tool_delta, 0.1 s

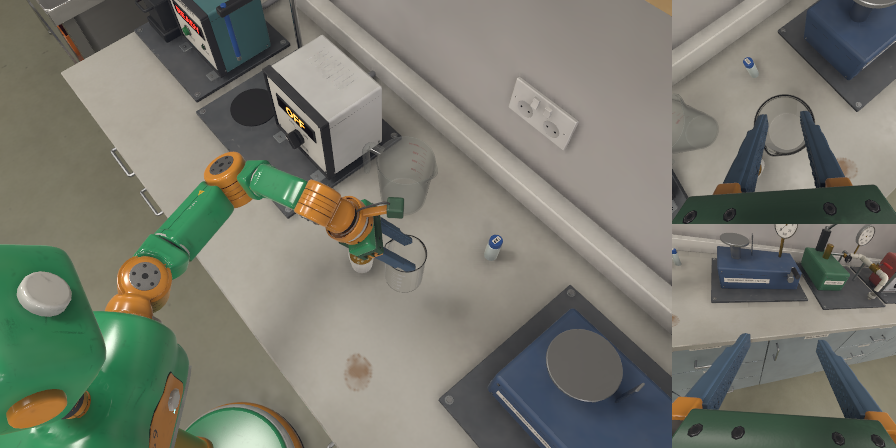R -139 800 -155, 84 50 22, 33 -13 -94, 80. L 57 869 410, 58 82 3, 5 0 -100, 38. Camera 1107, -6 88 47, 100 7 0

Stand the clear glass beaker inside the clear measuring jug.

R500500500500500500500 L515445492512501485504
